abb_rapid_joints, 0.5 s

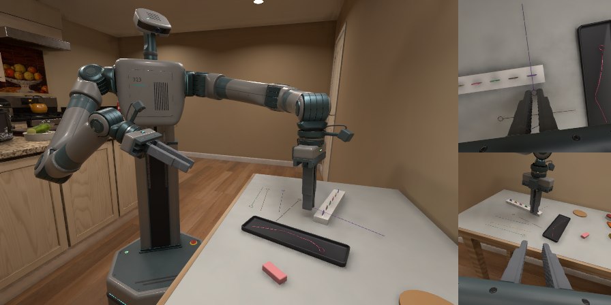R joints 38 14 -39 108 -126 62 -13, 635 110 128, 36 83 -43, 92 -39 0, 30. L joints 80 40 -83 59 -100 84 58, 757 426 35, 4 4 -100, 63 -78 -1, 11. Torso joints 730. Camera 1265 58 304, -94 26 -22, 26 97 2
T_ROB_R: MoveAbsJ [37.8,13.9,-38.8,108.1,-125.7,62.4,-12.8], vmax, fine, tool0;
T_ROB_R: g_MoveTo 30.0;
T_ROB_L: MoveAbsJ [79.5,40.0,-83.3,58.5,-99.7,84.3,57.7], vmax, fine, tool0;
T_ROB_L: g_MoveTo 11.1;
Set_torso [729.7];

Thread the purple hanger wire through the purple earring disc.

T_ROB_L: MoveAbsJ [79.7,37.5,-82.9,50.9,-99.0,83.9,52.5], vmax, fine, tool0;
T_ROB_L: g_MoveTo 10.0;
